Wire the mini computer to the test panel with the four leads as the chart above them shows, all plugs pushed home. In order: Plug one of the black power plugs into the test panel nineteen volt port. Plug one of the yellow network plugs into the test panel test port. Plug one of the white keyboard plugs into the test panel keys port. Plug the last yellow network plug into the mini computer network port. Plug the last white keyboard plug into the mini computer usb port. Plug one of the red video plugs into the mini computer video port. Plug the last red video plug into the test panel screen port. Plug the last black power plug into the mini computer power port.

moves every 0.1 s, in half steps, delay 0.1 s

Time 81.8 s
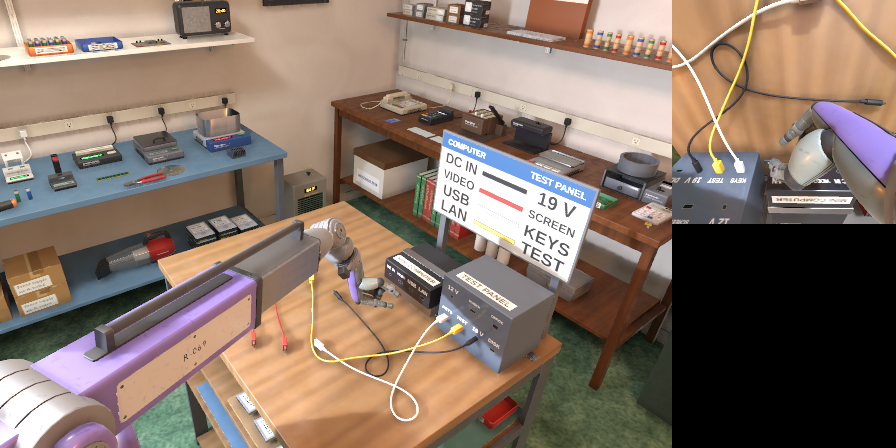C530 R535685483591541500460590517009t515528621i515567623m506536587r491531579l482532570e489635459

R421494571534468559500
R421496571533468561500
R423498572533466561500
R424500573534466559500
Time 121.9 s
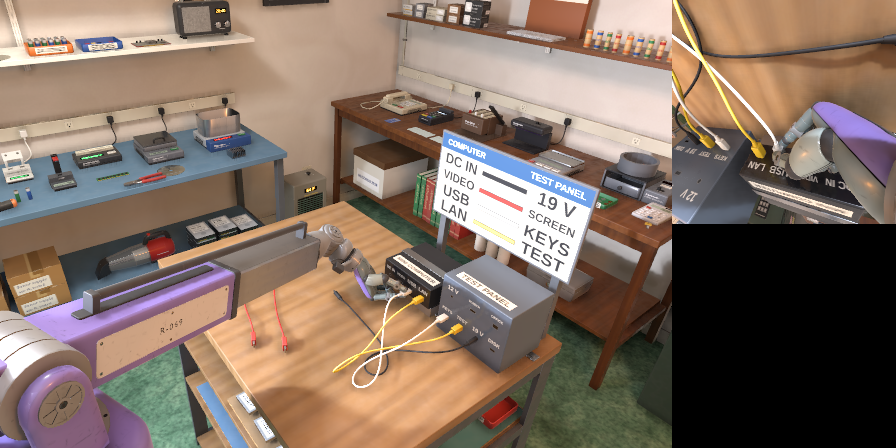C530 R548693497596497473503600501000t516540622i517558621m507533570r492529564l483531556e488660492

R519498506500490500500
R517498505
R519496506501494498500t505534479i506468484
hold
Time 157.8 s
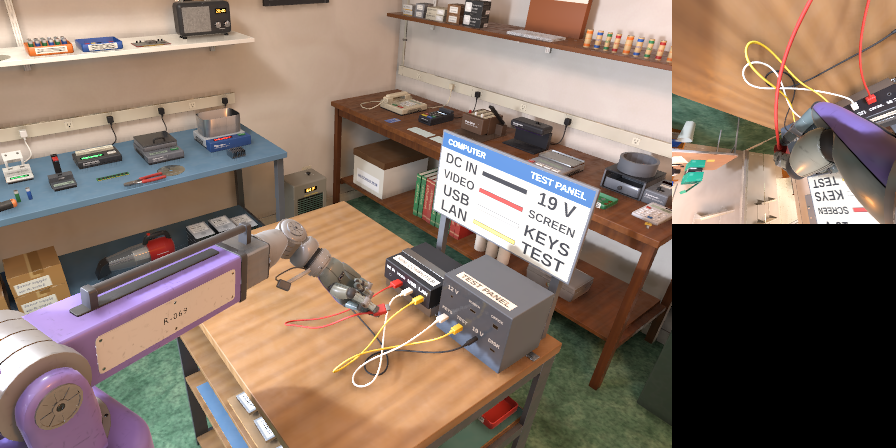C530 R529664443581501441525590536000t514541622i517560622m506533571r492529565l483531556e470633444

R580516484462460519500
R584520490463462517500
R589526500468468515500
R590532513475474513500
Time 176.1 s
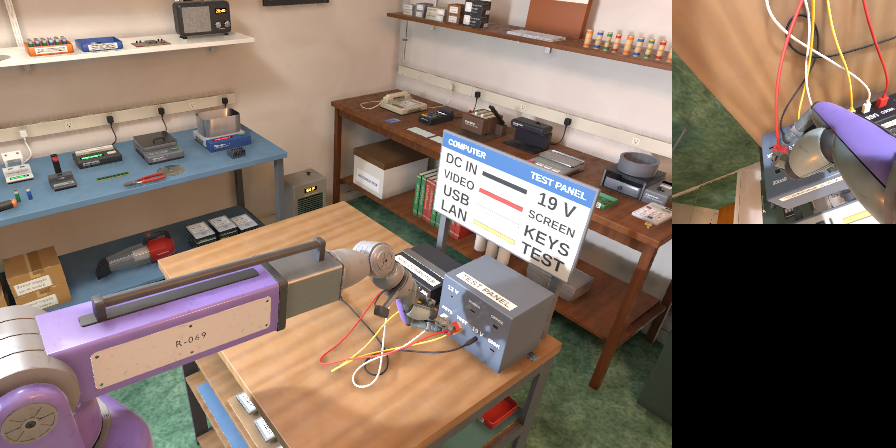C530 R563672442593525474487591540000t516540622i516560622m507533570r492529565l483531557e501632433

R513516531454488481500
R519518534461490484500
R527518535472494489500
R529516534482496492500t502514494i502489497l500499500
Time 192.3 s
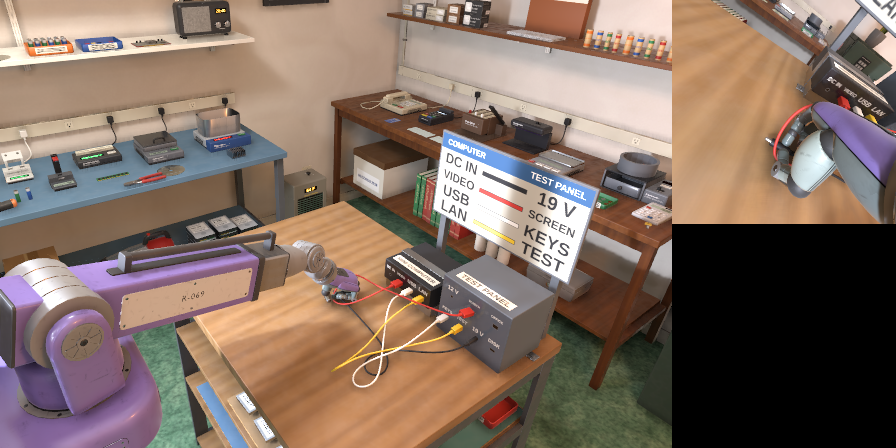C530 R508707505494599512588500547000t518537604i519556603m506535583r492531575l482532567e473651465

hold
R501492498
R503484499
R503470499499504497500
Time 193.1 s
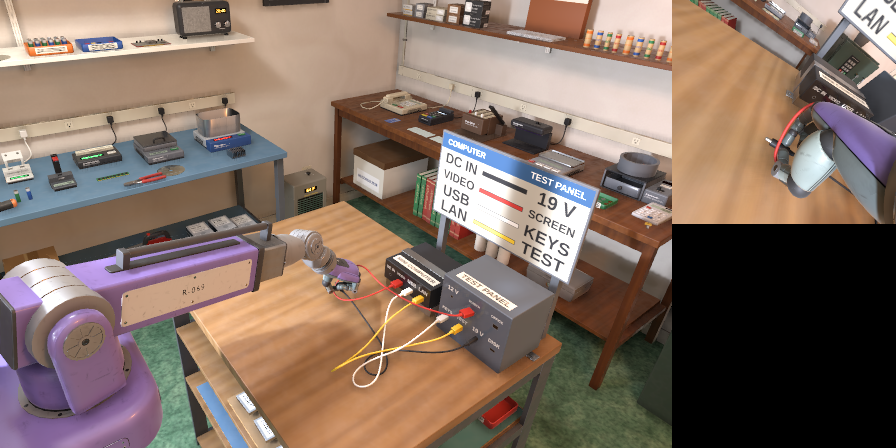C530 R510698505498599511593498536000t518537604i519556603m506535582r492530574l482532567e471643467

R514462497496548488500
R517468496495552485500
R517468496495556485500
R517468496496558483500
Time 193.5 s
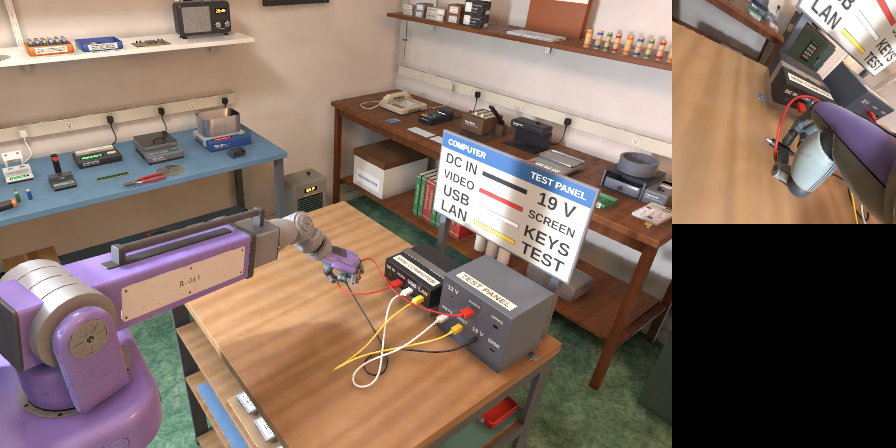C530 R513691504510599507599490503000t517537604i519556603m506535582r492530574l482532567e467640476

R519470497495556485500
R519478497495556485500
R520486498495556485500
R523498497494556484500t500505497i501494497r500500498
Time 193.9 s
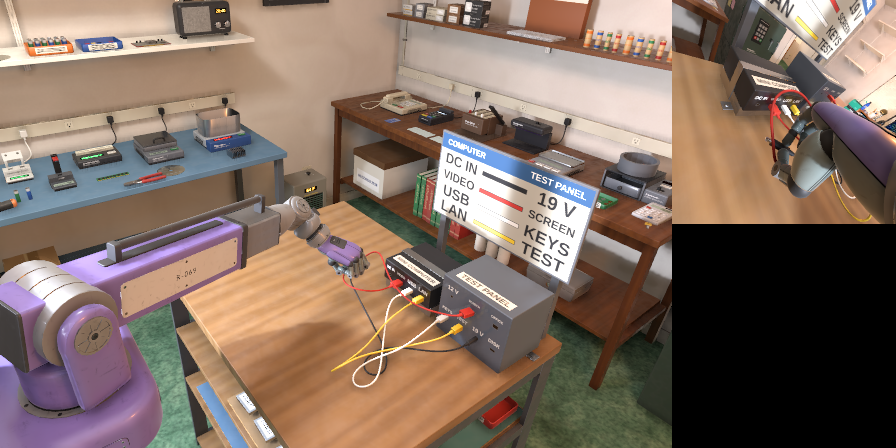C530 R517687504521598499592480466000t517537604i519556603m506535582r492530574l482532567e467639489

R526506495495556487500
R528516496495556487500t501506496i502493496m500499498r500499497l501500499
R529520499495556487500t501507495i502492495
R532524502495550487500
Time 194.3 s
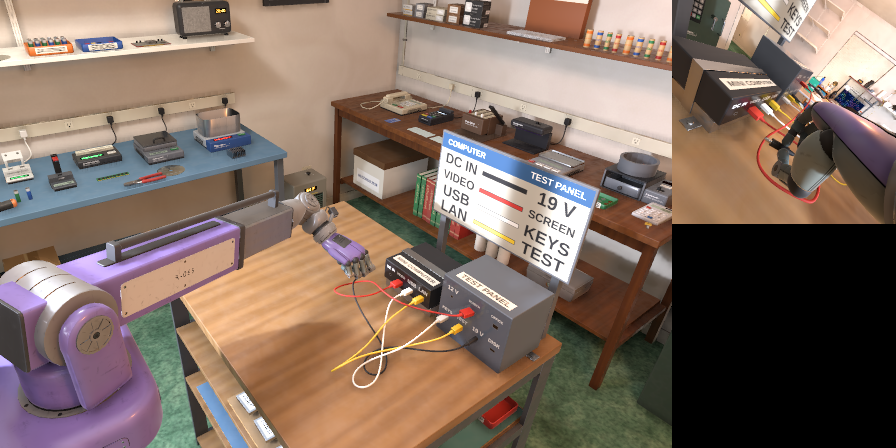C530 R523689503528595487570470435000t518537605i521555603m506534580r492530573l482531565e474645503

R536526508496540490500t501509495i500491495m500500499r500500497l501500499
R538524513499528493500
R539522516499518497500t501510493i499491494m500500498l501500499
R534516516498510499500
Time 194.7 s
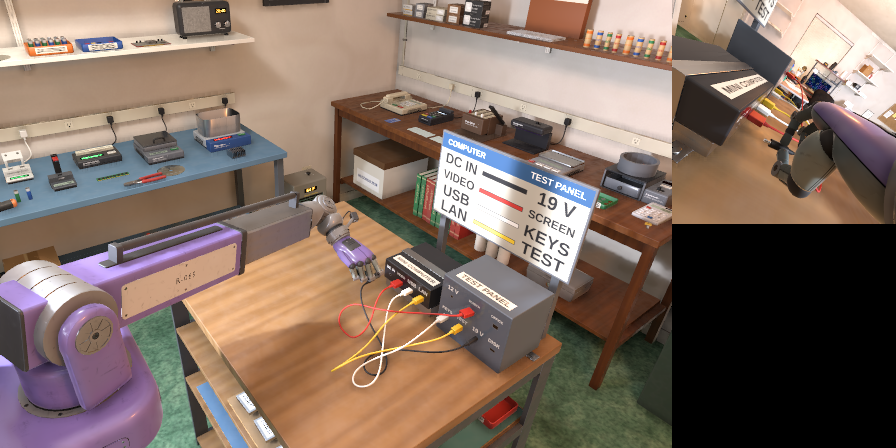C530 R530694506529593479553466423000t518537605i522555603m506534579r492530571l483531564e485651514

R526510515t501512492i499490493r500500498l501500499
R515504511
R509500504t502513491i500489492m500499498r499500497l501500499
R504498500
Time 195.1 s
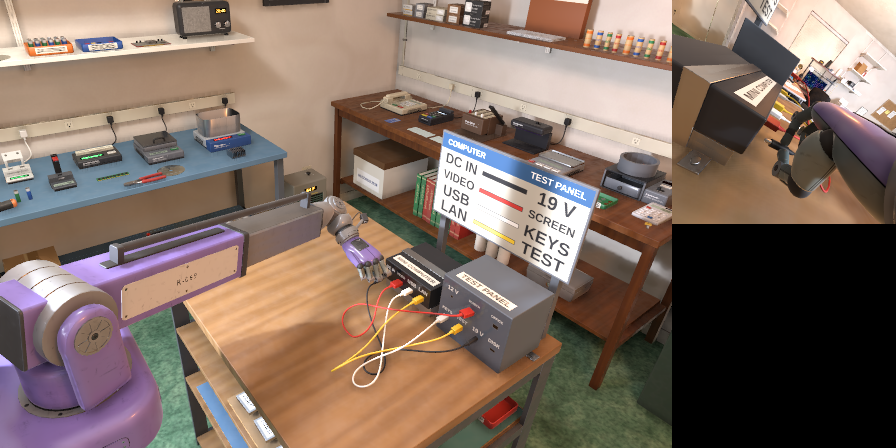C530 R534696508529593477552465422000t517537605i521555603m506534578r492530570l483531563e489653518

Rt502514491i501488491l501500499
Rt502515490i503487490m500500499r500500497
hold
Rt502516489i503486489m500500498l501500499
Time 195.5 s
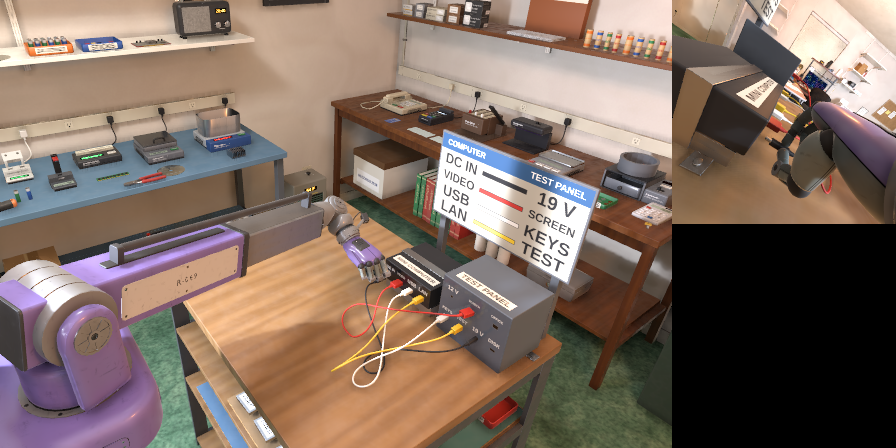C530 R534696508529593478552465422000t518537605i520555603m507533576r492530568l483531561e489653518

hold
Rt502517488i503485488r500500497
R499498497
Rt502518487i504484487m500500498l501500499
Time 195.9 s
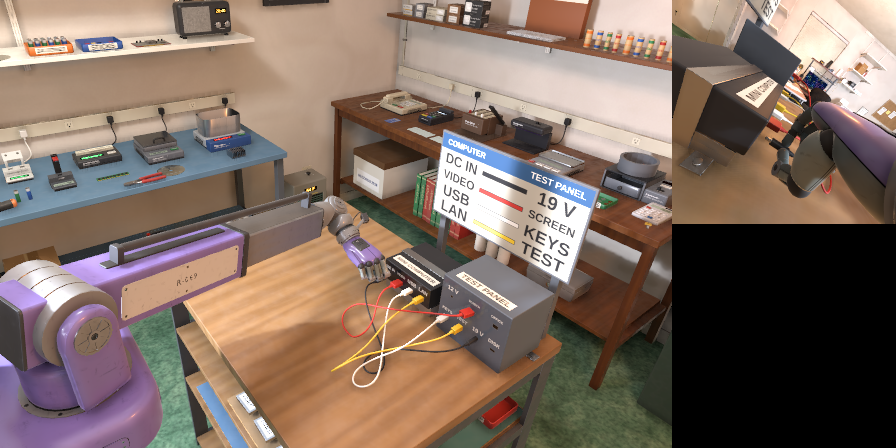C530 R534696508529593478552465422000t518537605i520555603m507533574r492530567l483531560e489653518

hold
Rt502519486i504483486r499500497
hold
Rt502520485i504482485m500499498l501500499
R501496498500498500500
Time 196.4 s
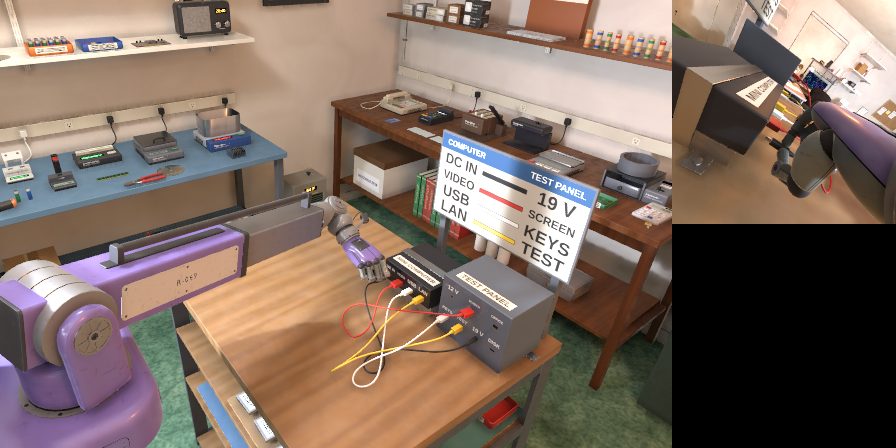C530 R534696508529593478552465422000t518537605i519555603m507533573r492529565l483531559e489653518

R504494500501494503500t502521484i504481484
R507494503501494503500
R509496504499496502500
R509498504499496502500
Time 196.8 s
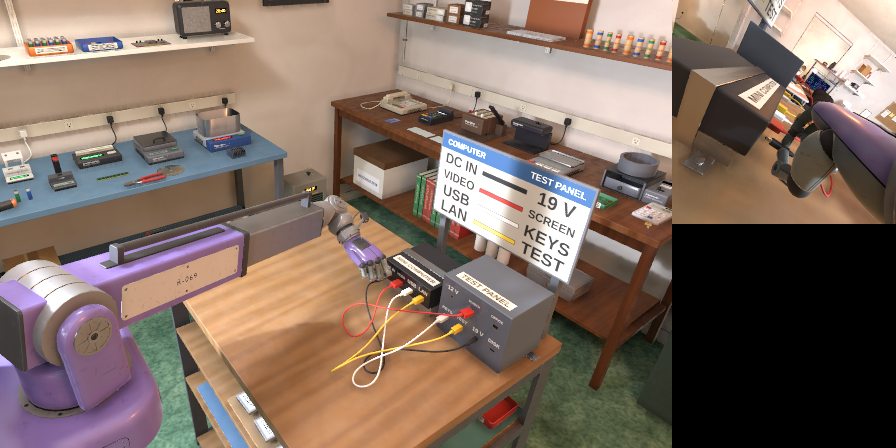C530 R535695509528594479555466423000t518537605i520555603m507532571r492529565l483531558e490653518

R509496504
R509496504
R509498504
R507498503
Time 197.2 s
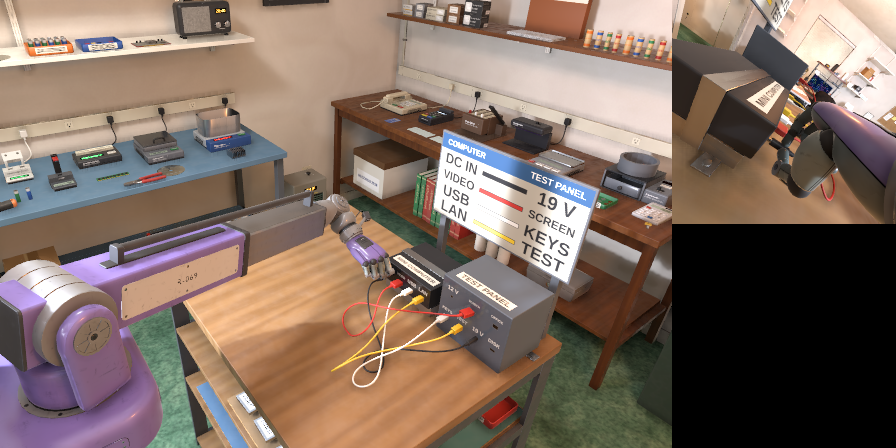C530 R537695510528594479556466424000t517538605i520555604m507532571r492529565l483531558e491653519

hold
hold
hold
hold
R506498502t503522482i504480481m500500499r500500498l501500499
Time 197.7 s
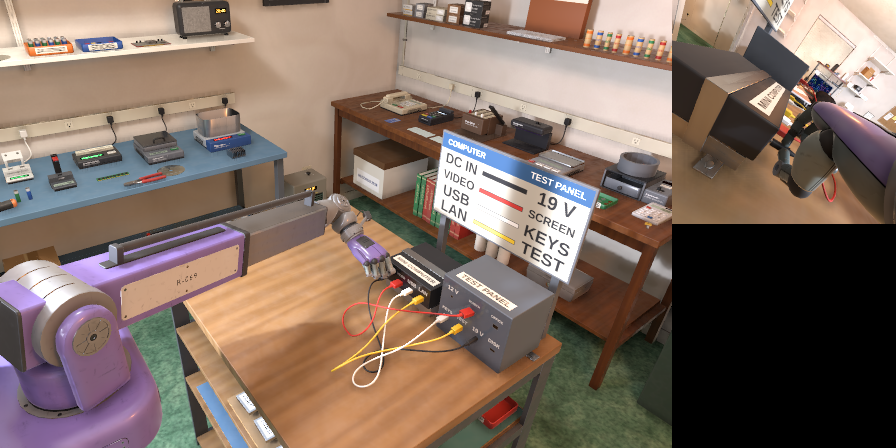C530 R537695510528594479556466424000t517538605i520555603m507532571r492529565l483531558e491652519

R508500506t504523481i505479480
R512500507
R513500510
R515500511
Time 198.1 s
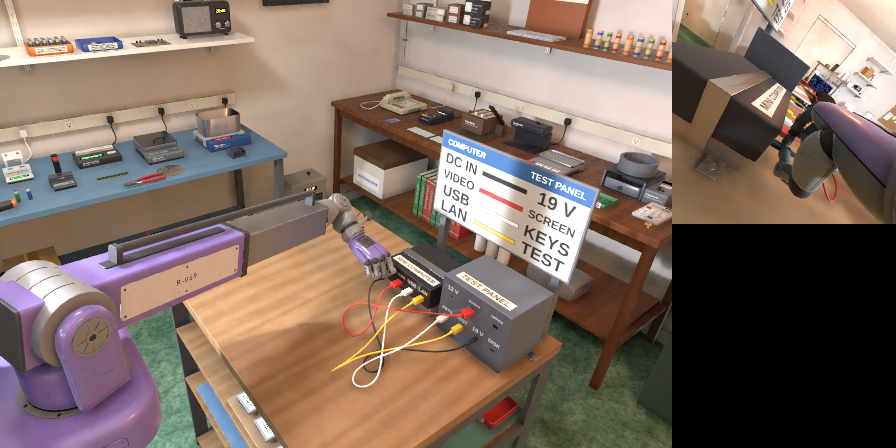C530 R538695511528594479556466424000t515538605i519555603m507532570r492529563l483531556e492653520

R515502511
hold
R508502506
hold
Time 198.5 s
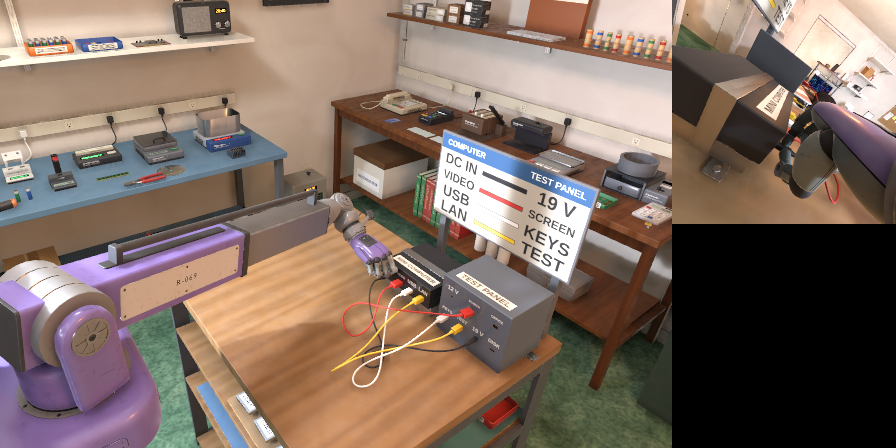C530 R539695512528594479556466424000t515538604i519555604m507532570r492529563l483531556e493653521

hold
R504500502t503513491i503488491
R499500497t500501500i500499500r500500501l501500500
Rt500499500i500501500r500499500l501500500
Rr500500499l499500500
Rt500499499i500501500r500500499l499500500
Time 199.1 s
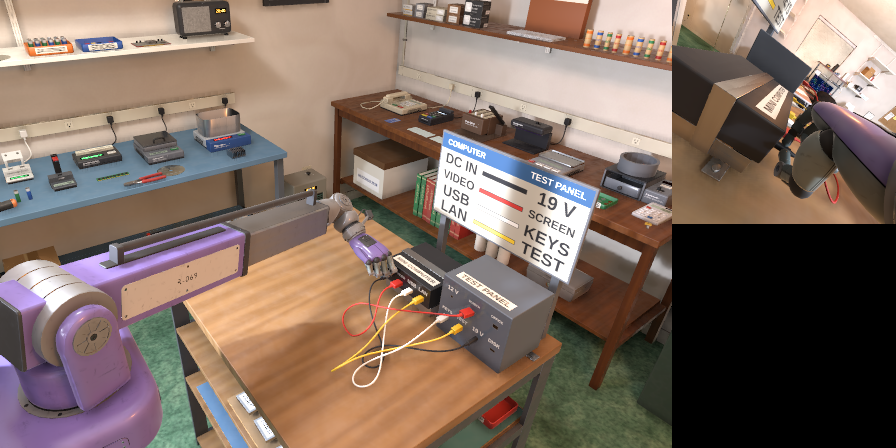C530 R539695512528594479556466424000t515537605i519557604m507532570r492529564l483530556e493653521

Rt500498499l500500501
Rt500495500i500504501m500500501r500500501
Rt501491499i498510501m500500503r500500503l501500505
Rt502492501i498512501m500502511r499501509l500501509
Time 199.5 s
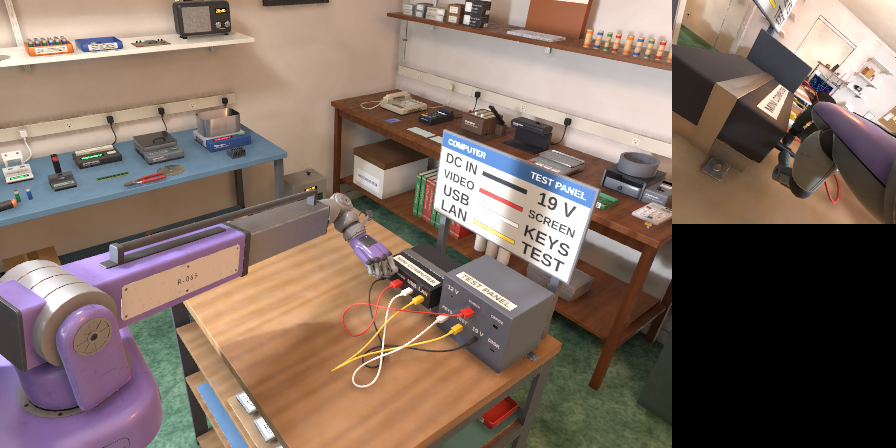C530 R539695512528594479556466424000t515532604i519561605m507532571r493529565l482530558e493653521

Rt502497500i499507501m500503510r499501507l500501507
Ri500501500m500503511
R497494497m500502507r500501503l501500505
R495490496r500501503l501500505
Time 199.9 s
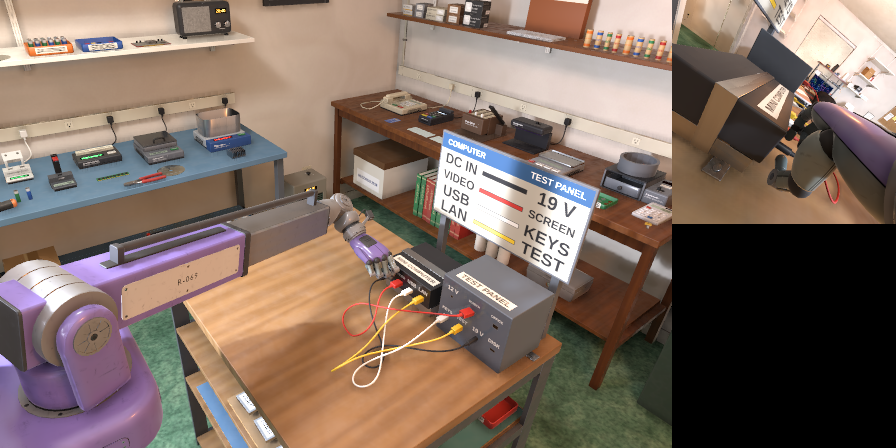C530 R539695512528594479556466424008t517529604i518568605m507535584r492530572l482531565e493653521

R489484495i500499500m499501503r500501503
R483476495r499501503
R475464492l500501502
R467452486r500500502
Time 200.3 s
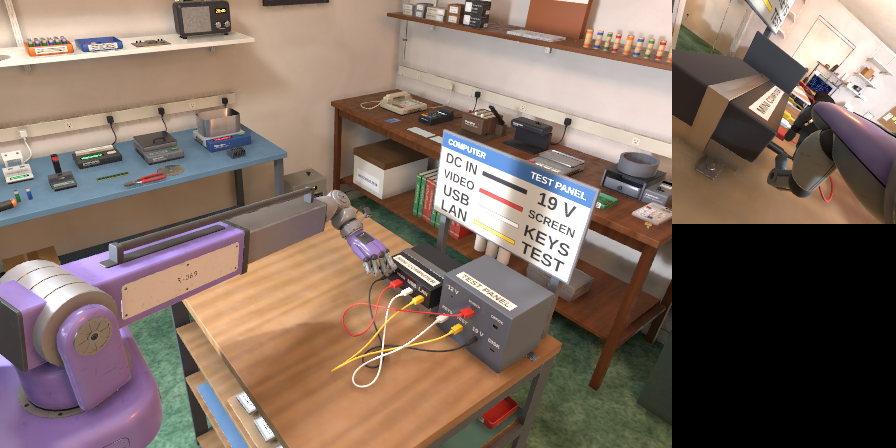C530 R536691511528594479556466424007t517529604i518567605m506536586r491531577l482531569e490649520

R461440479r500500501
R459428474l500501501
R458422470504500500500l500501501
R455424466511500500500
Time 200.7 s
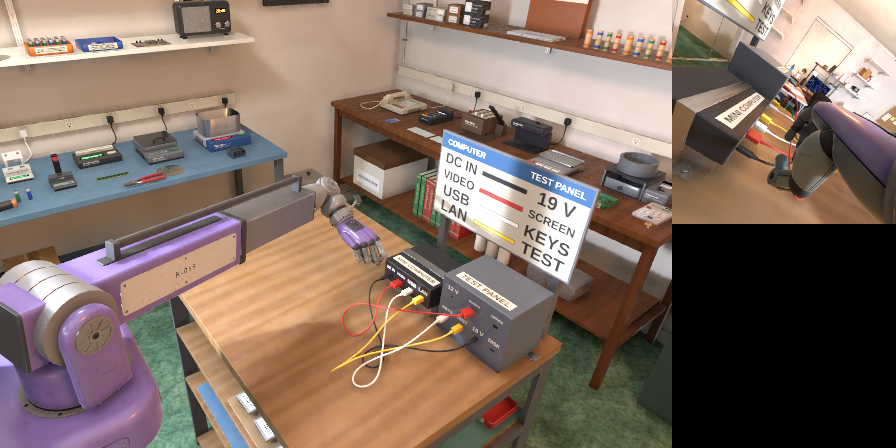C530 R529680508528594479556466424007t517529604i518567605m506536587r491532578l482532570e484641516

R446436458522500500500
R434452451533498499500
R427470446541498500500
R427484446543496501500
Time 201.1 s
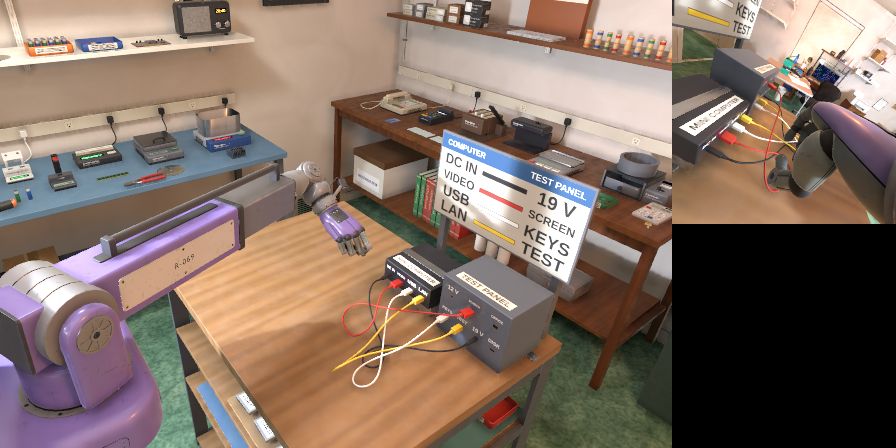C530 R516668499529596500557482420007t517529604i518567605m506536587r491532578l482532570e470625498

R439492453537498500500
R457496467526498500500
R475498481514500502500
R491498490508500501500
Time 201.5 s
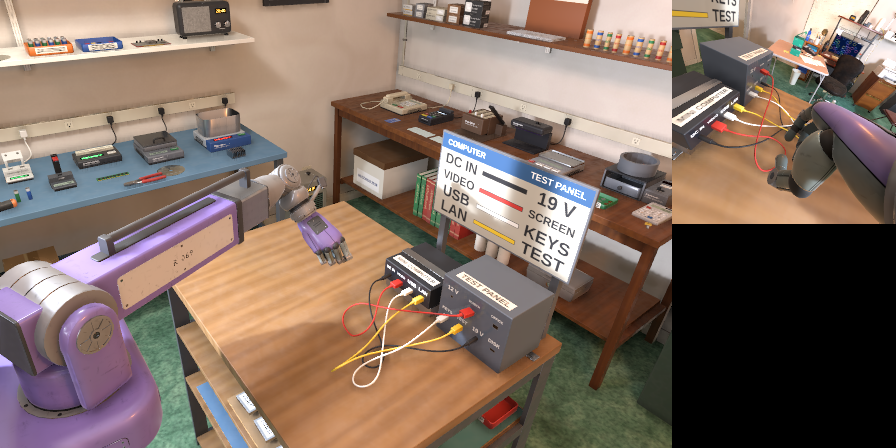C530 R507667493529594518558498419007t517529604i518567605m506536587r491532578l482532570e461621484

R500498496502500501500
hold
hold
hold
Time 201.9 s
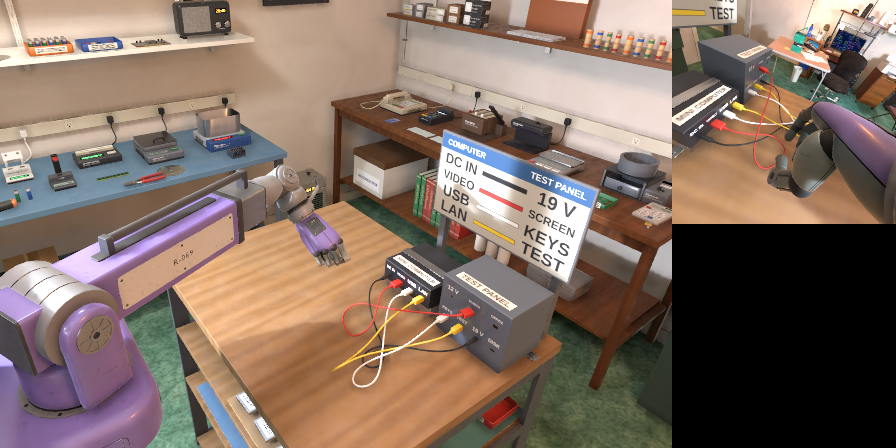C530 R506667493528594520558499419007t517529604i518567605m506536587r491532578l482532570e460621482

hold
hold
hold
hold
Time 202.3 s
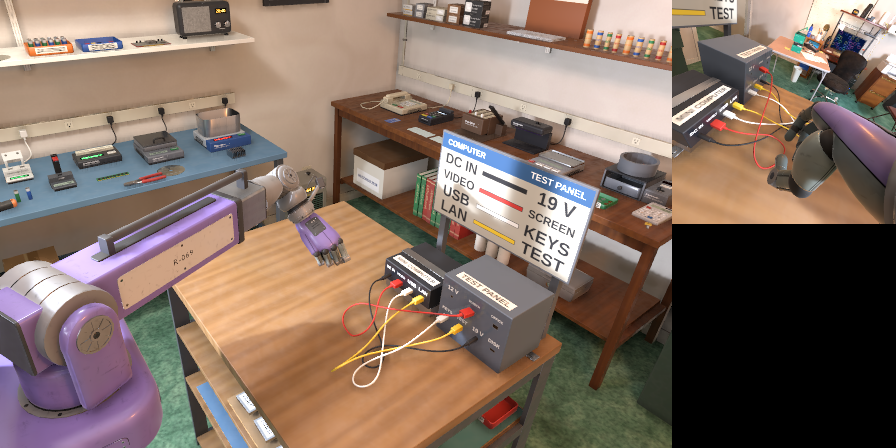C530 R506667493528594519558499419007t517529604i518567605m506536587r491532578l482532570e460621482

hold
hold
hold
hold
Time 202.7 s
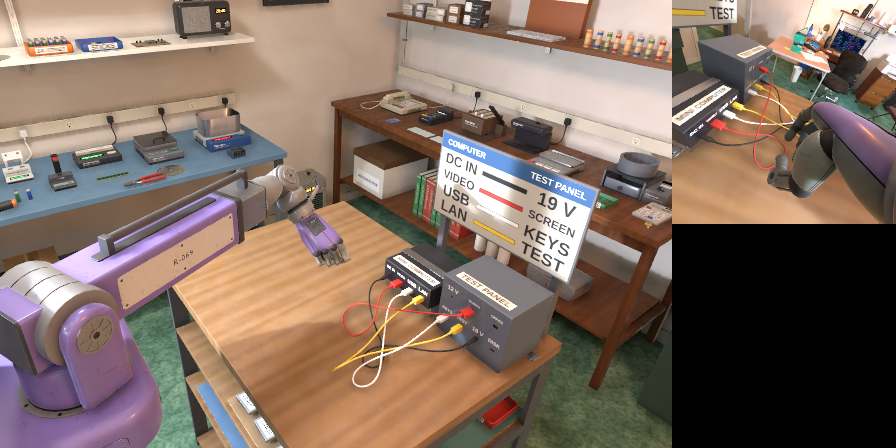C530 R506667493528594519558499419007t517529604i518567605m506536587r491532578l482532570e460621482

done
